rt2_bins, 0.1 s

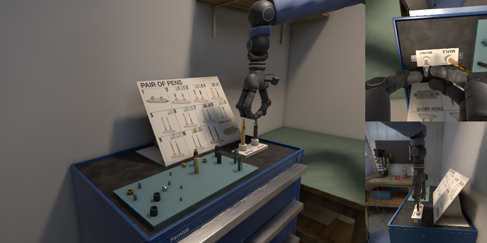R 634 -425 117, 0 0 -100, 28 96 0, 13, tips 0 -19 159, 15 17 160, -15 16 160. Base. Camera 304 400 312, 62 -75 -23, -77 -63 -2

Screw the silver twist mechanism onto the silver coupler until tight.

0 128 129 128 128 128 165 232 128 128 128 128 128 128 128 128 128 128 128 128
